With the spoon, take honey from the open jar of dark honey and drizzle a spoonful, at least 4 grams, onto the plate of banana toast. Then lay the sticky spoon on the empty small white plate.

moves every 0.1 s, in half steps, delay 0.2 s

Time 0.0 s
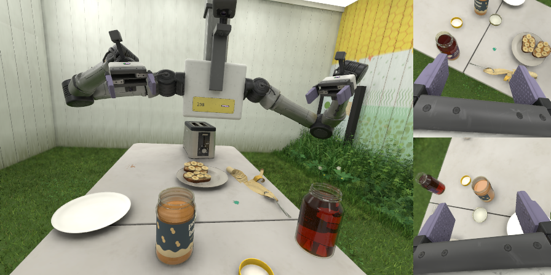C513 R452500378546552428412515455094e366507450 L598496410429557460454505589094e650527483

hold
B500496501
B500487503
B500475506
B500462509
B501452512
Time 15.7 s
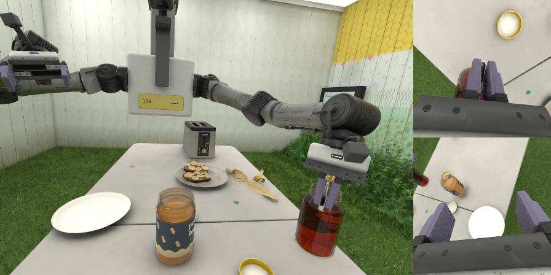C513 R402500363554552434418515445094e309507425 L562549333479595479420495559008e550508421

hold
hold
hold
hold
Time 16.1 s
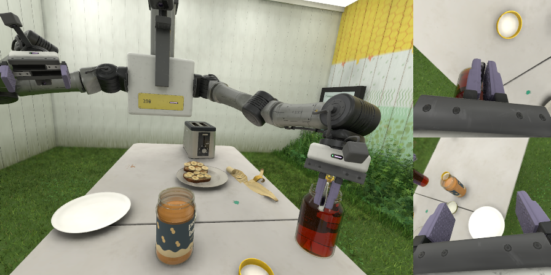C513 R402500363554552434418515445094e309507425 L562549333479595479420495559008e550508421

hold
hold
hold
hold
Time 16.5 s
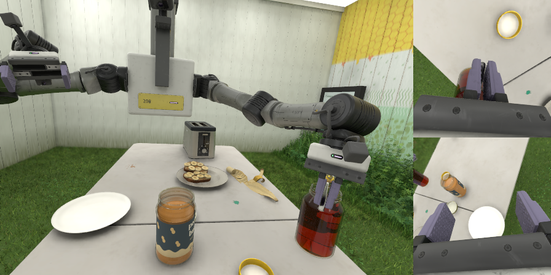C513 R402500363554552434418515445094e309507425 L562549333479595479420495559008e550508421

hold
hold
hold
hold
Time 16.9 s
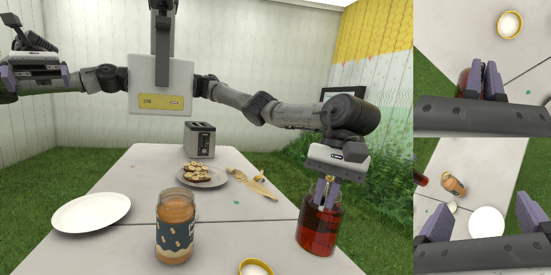C513 R402500363554552434418515445094e309507425 L562549333479595479420495559008e550508421

hold
L498494502
L496486506502500500500
L491478514
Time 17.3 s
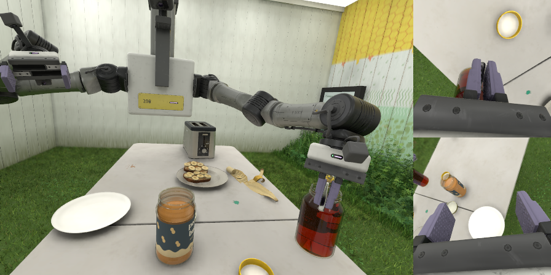C513 R402500363554552434418515445094e309507425 L562549333479595479420495559008e550508421

L485470521
L478470535e532536534
L472474545
L465482554
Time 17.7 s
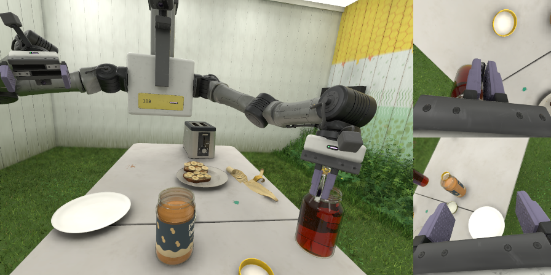C513 R402500363554552434418515445094e309507425 L560545335479596480420495559008e554511425

L459488562502502502500
L455496568
L451500572
L448508576
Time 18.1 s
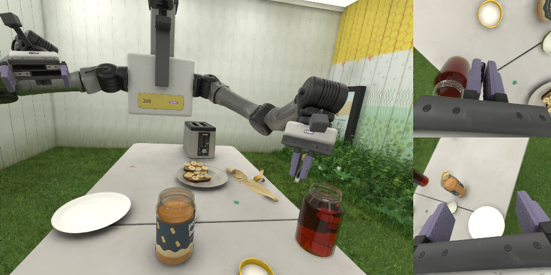C513 R402500363554552434418515445094e309507425 L553540347479596480420495560008e562520434

L448512576
L448518574
L451522570e524522549
L451530570e524518549
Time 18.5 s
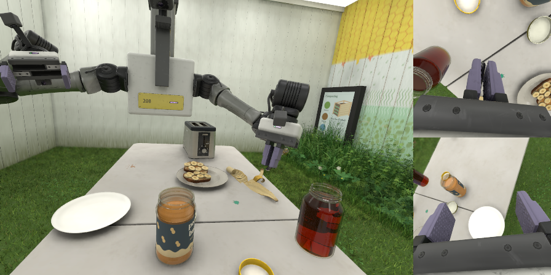C513 R402500363554552434418515445094e309507425 L542541363478596480420494560008e568528446

L453532570
L451536570
L451536570
L451536570
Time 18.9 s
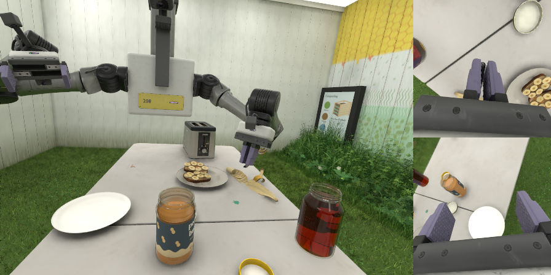C513 R402500363554552434418515445094e309507425 L531547378478596480420494560008e572533457

L453536570
L453536568
L453536568
L453534570
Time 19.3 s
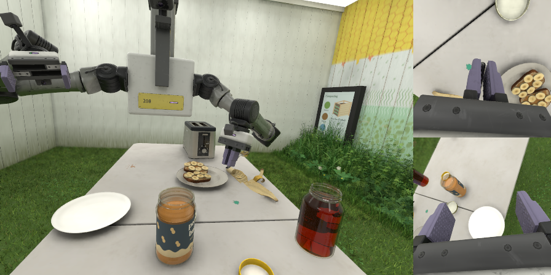C513 R402500363554552434418515445094e309507425 L521555394478596480420494560008e574539466

L453534570
L453536570
L453536568
L453534568
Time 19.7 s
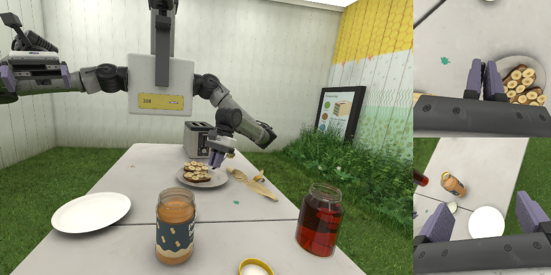C513 R402500363554552434418515445094e309507425 L509563410478596480420494560008e573545477

L455534568
L459530558
L468524549
L478516533
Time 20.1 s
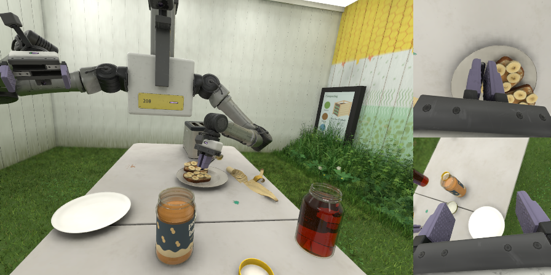C513 R402500363554552434418515445094e309507425 L500570423478596480420494560008e571549482

L487510519
L494504508
hold
hold
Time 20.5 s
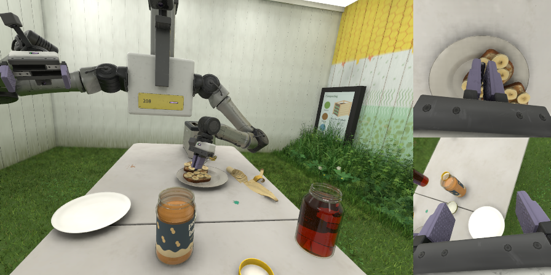C513 R402500363554552434418515445094e309507425 L495574431478596480420494560008e569553486

hold
L498496500500500508500
L496488500497500516500
L494482500497500526500
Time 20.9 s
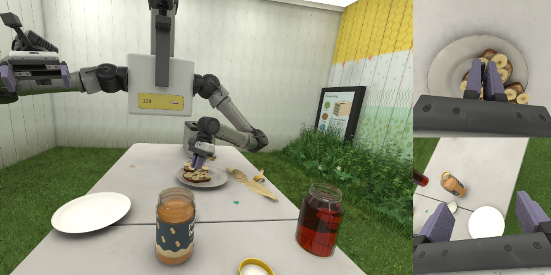C513 R402500363554552434418515445094e309507425 L495574432478596481420494560008e569553486

L494476498496500534500e518486539
L494474498494500536500
L496474500494500536500
L498476500496500538500
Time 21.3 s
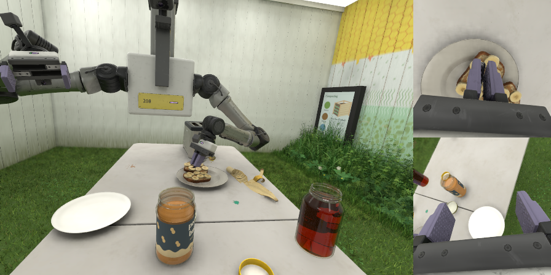C513 R402500363554552434418515445094e309507425 L493571431461590479423481560008e572551492

L500476498496500538500
L504476498496500538500
L506476500496502538500
L508476502498502538500
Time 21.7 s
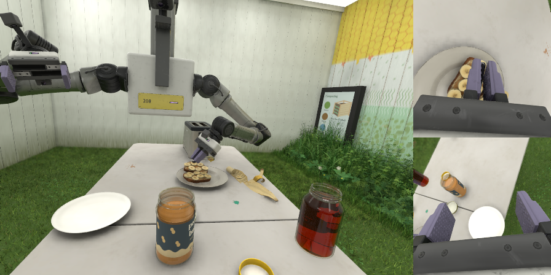C513 R402500363554552434418515445094e309507425 L493564431436572475432460561008e578544503

L510478500498500536500
L514480501498500536500
L518480501498500538500
L520480501498500538500
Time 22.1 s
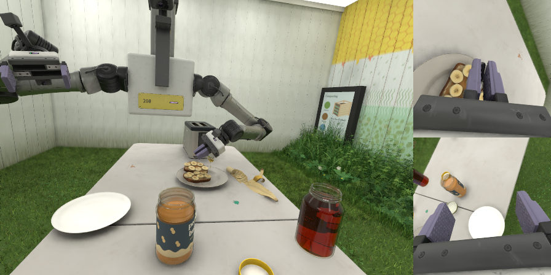C513 R402500363554552434418515445094e309507425 L495559431418551475446444563008e580539510

L520482501498500538500
L520482501498502538500
L522484501500502538500
L524486499500500538500
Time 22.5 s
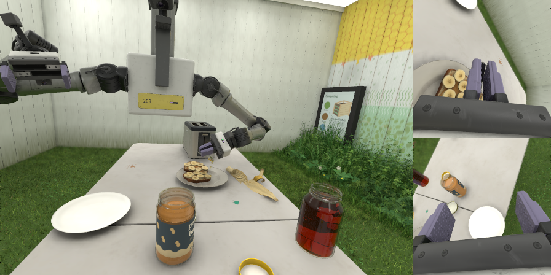C513 R402500363554552434418515445094e309507425 L500555431407526474463432563008e578541517

L526488499500500538500
L526490499500502536500
L526492497500502536500
L528494497500500538500
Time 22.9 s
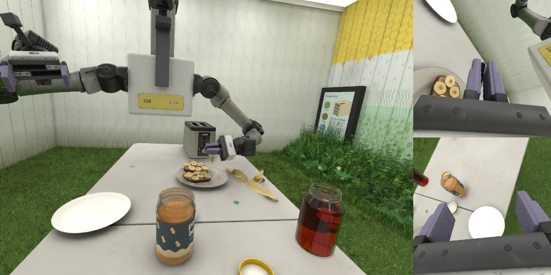C513 R402500363554552434418515445094e309507425 L504553431403502475482425564008e572547521

L530494497500500538500
L528496497500502536500
L526498497500502534500
L520500497501500526500
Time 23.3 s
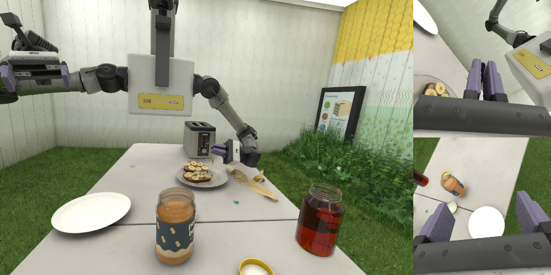C513 R402500363554552434418515445094e309507425 L512551431407472475506423564008e563556523

L514500499501500516500
L508500498502500508500
hold
L500500496
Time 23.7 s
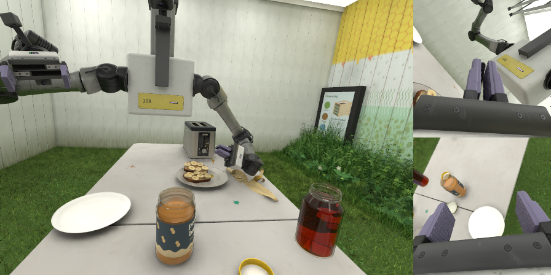C513 R402500363554552434418515445094e309507425 L516551430413457476519425563008e559560523

hold
L500500498
L502500498
hold
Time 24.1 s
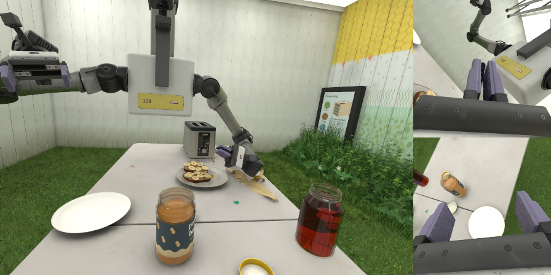C513 R402500363554552434418515445094e309507425 L516551430413457475520425563008e559560522

L500500498
L500500498
L500500498
L500498498
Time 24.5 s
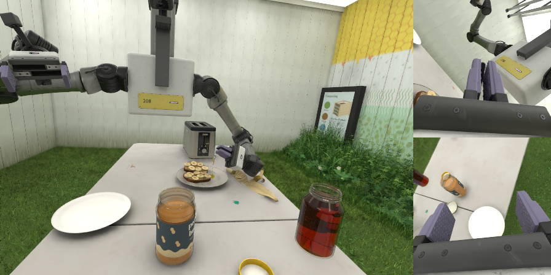C513 R402500363554552434418515445094e309507425 L516551429413457475520425563008e559560522

L500498498500500498500
L494500498498500490500
L488500499497500482500
L480500501497500474500
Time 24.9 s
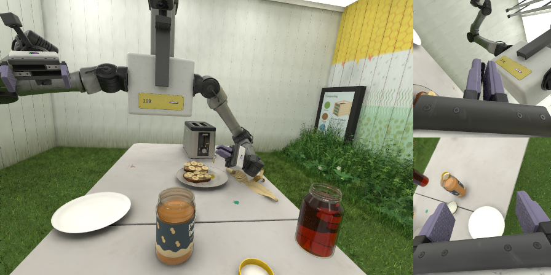C513 R402500363554552434418515445094e309507425 L516551429413457475519425563008e559560521

L474500503498498466500
L472502503498498462500
L474504503498498464500
L474504503498498464500
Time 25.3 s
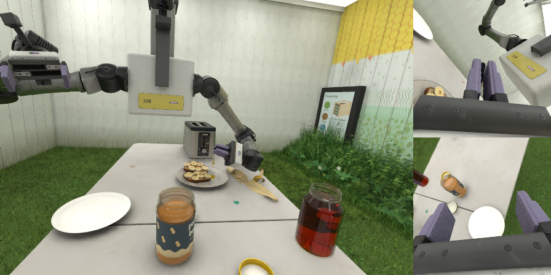C513 R402500363554552434418515445094e309507425 L512551429407474476505424565008e564556521

L474506501498498462500
L474508501498498462500
L474510501498498464500
L476512501498498464500
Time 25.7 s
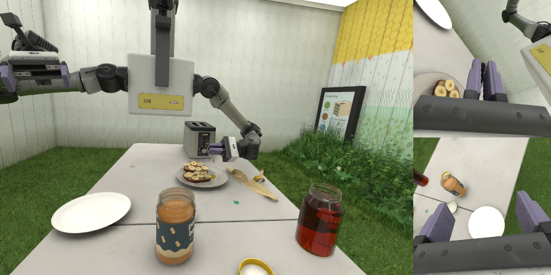C513 R402500363554552434418515445094e309507425 L506552430403500474482427566008e572548520

L476512501498500462500
L478514501498498462500
L480516501498498464500e517480473
L480518501498498464500e507494470
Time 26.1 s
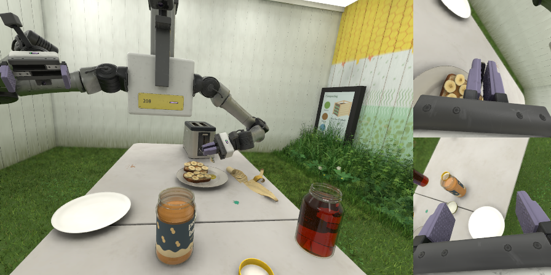C513 R402500363554552434418515445094e309507425 L500555430408530473460438567008e580538514

L478518501500498464500
L484516499500500468500
L490512500499500474500
L494506500
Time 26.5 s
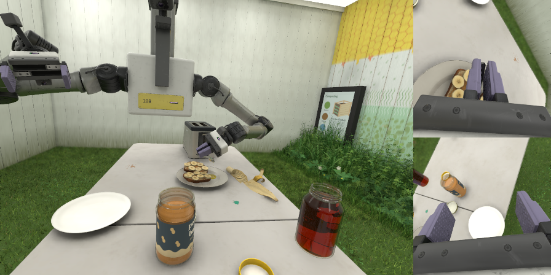C513 R402500363554552434418515445094e309507425 L496558430418550472446449567008e581538509

L498502500500498496500
hold
hold
hold
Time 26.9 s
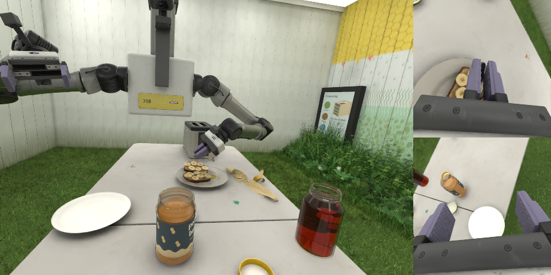C513 R402500363554552434418515445094e309507425 L494560430425559471440457567008e581540506

hold
hold
hold
hold
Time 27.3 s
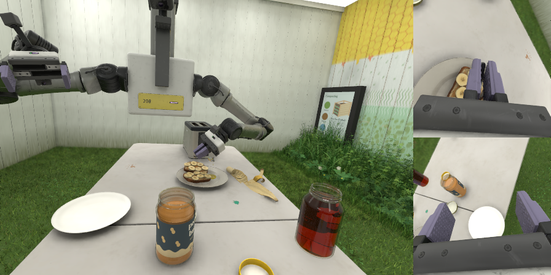C513 R402500363554552434418515445094e309507425 L494560430425559471440457567008e581540506

hold
hold
hold
hold
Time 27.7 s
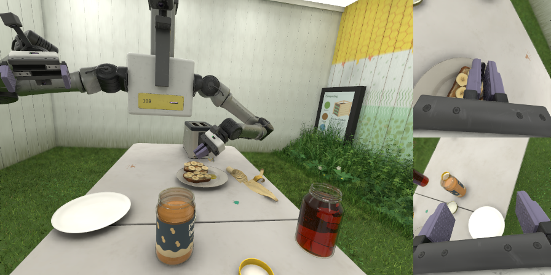C513 R402500363554552434418515445094e309507425 L494560430425559471440457567008e581540506

hold
L482504489498502494500
L463508474499502488500
L440510455497502480500
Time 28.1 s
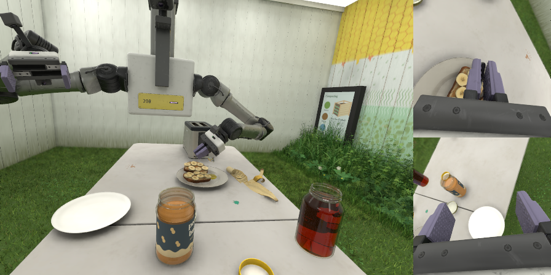C513 R402500363554552434418515445094e309507425 L494560430425559471440457567008e581540506

L427512442497500474500
L421512438495500472500
L421514438495502472500
L421516438497502474500
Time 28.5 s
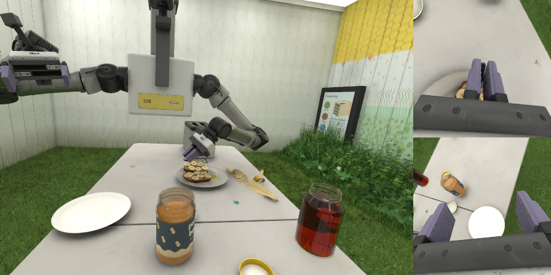C513 R402500363554552434418515445094e309507425 L481562420435570470434468569008e565557484

L423514438497500476500
L423512438495502478500
L423514436497502480500
L423514436499502484500
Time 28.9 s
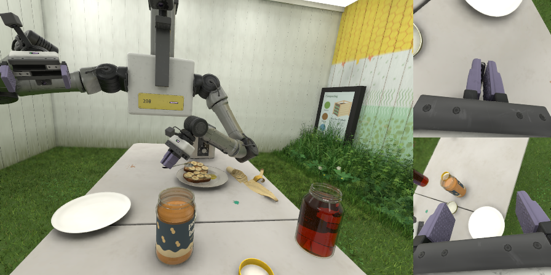C513 R402500363554552434418515445094e309507425 L466565408448579469431482570008e550562466

L423512436499502488500
L423510436496502492500
L423510436498502496500
L423510434500502498500
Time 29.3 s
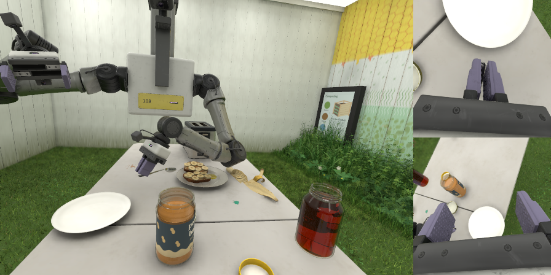C513 R402500363554552434418515445094e309507425 L446569392458585468430492571008e527561445

L423508434500502500500
L423508434
L425510436500502502500
L431516443
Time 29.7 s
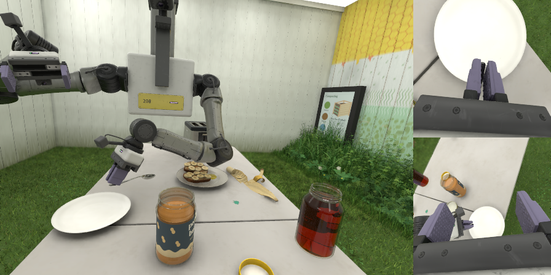C513 R402500363554552434418515445094e309507425 L432570379460586469431494572008e515557437

L440522449498502502500
L454530460e457474478
L467536468500502502500e471476483
L481540479
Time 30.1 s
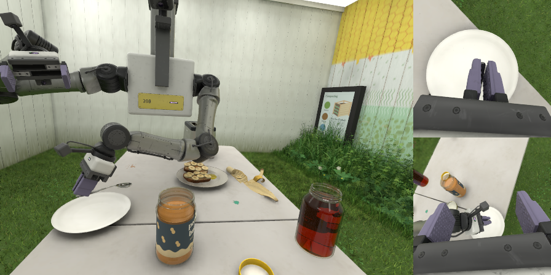C513 R402500363554552434418515445094e309507425 L416574367459586469432494574008e499551430

L490542490
L496534498
L500522500
hold
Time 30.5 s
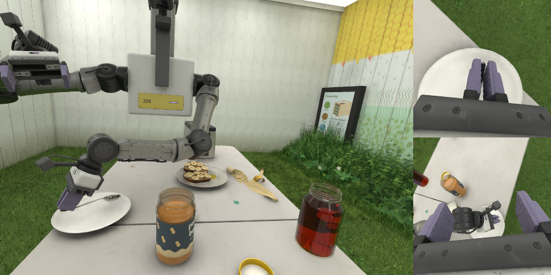C513 R402500363554552434418515445094e309507425 L411582362458586470433494574008e493548428

hold
hold
hold
hold
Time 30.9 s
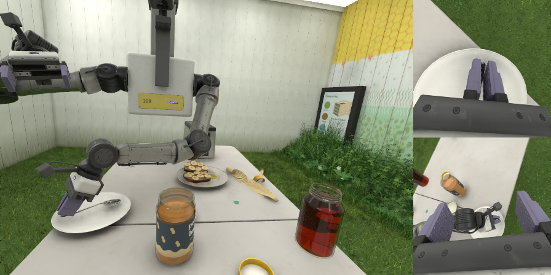C513 R402500363554552434418515445094e309507425 L411585362458586469433494574008e493549428

hold
hold
L500504500
L500508500
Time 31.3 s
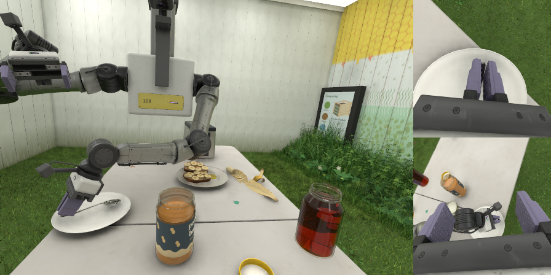C513 R402500363554552434418515445094e309507425 L411585362458586469433494574008e493549428

L500510500
L500510500
L500510500
L500510500
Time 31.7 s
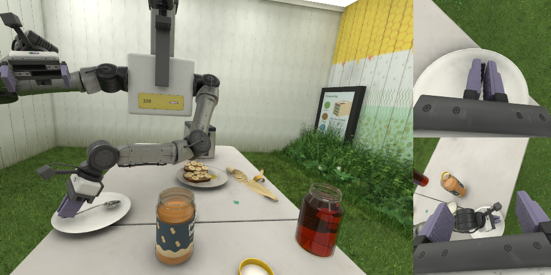C513 R402500363554552434418515445094e309507425 L411586362458586469433494574008e493549429

L500512500
L500512500
L500508500
L500500500
